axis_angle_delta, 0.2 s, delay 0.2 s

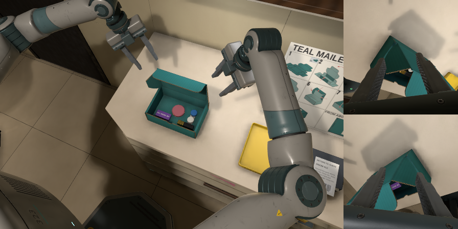R 710 -94 232, -2 34 -94, -53 -80 -28, 60. L 649 188 225, 12 -32 -94, 82 -50 28, 60. Base. Camera 282 -291 934, 31 33 -89, 61 -79 -9

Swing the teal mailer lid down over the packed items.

right position: -1.7 3.1 -4.7; rotation: 0.08 -0.98 0.18 0.2
left position: -0.2 -3.5 -3.9; rotation: 0.24 -0.96 -0.14 0.3
base: 0.0 0.0 0.0
